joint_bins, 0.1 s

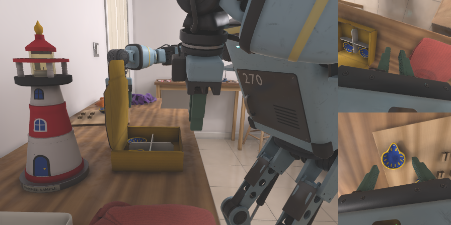R joints 103 61 -79 91 84 -89 128, 527 -405 73, 0 0 -100, 99 -14 0, 76. L joints 101 52 -61 105 99 -100 34, 475 242 178, -8 -25 -96, 32 91 -26, 20. Torso joints 413. Base. Camera 651 587 287, -33 -91 -25, -94 34 1

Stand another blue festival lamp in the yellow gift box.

124 128 127 128 126 132 128 176 128 128 128 128 128 128 128 46 128 128 128 128
